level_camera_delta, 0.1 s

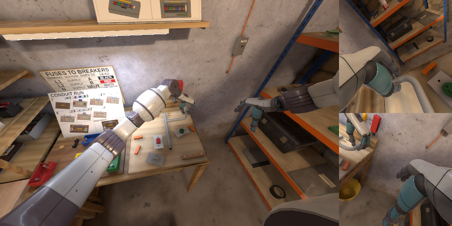R 416 462 421, 0 100 0, -14 0 99, 119, tips 21 -14 152, 30 130 154, 6 130 155. L 121 580 594, 0 100 1, -97 0 -25, 13, tips 21 -41 153, 34 -74 155, 9 -75 154. Base. Head -8 45. Camera 1526, 0 71 71, 100 0 0

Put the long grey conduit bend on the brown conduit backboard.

R499500500500500500500 L453489483499481500487t503471488i497516494m499513494 B500500500
